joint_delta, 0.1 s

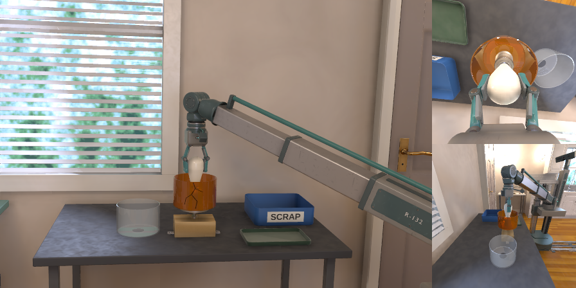R joints 44 108 248 249 0 -109 35, 701 -633 231, 0 0 -100, 98 18 0, 54. Torso joints 447. Base. Camera 873 1011 561, -14 -98 -15, -99 14 3

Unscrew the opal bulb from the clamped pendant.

R500502501500499499089492 B500500500
